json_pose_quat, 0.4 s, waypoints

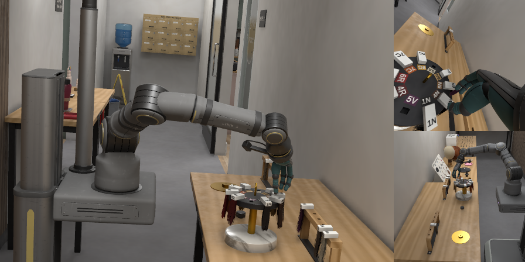R 512 -144 179, 0 5 -100, 62 78 4, 30, tips 12 18 104, 18 61 105, 3 61 105. Base. Camera 146 -1509 594, 9 98 -19, 99 -8 8
{"arm": {"position": [0.512, -0.144, 0.179], "rotation": [0.006, -0.331, -0.943, -0.022], "gripper": 0.030, "thumb": [0.012, 0.018, 0.104], "index": [0.018, 0.061, 0.105], "middle": [0.003, 0.061, 0.105]}, "base": [0.000, 0.000, 0.000]}

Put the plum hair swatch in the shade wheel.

{"arm": {"position": [0.582, -0.108, 0.174], "rotation": [-0.016, -0.586, -0.810, -0.028], "gripper": 0.049, "thumb": [0.012, 0.009, 0.104], "index": [0.018, 0.069, 0.105], "middle": [0.004, 0.070, 0.105]}}
